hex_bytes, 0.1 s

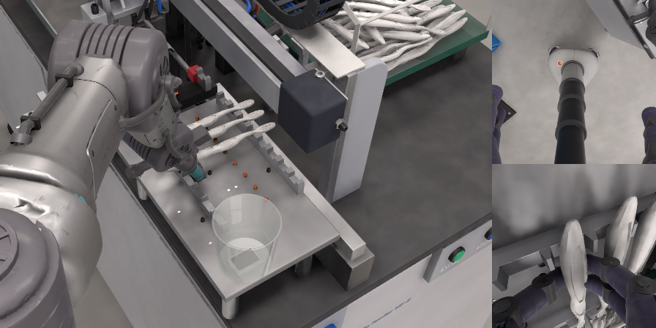R -49 731 631, 19 83 52, -50 -38 78, 8, tips 0 -9 95, 8 9 96, -8 11 97. L -267 362 535, 0 100 0, 98 0 -20, 83, tips 0 50 96, 8 -49 97, -8 -49 97. Camera 1657, 2 76 65, 100 -3 0

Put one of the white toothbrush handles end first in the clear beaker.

800800800800800800FFF800800800800800800800800800800800800800800800000800800800800800800800800800
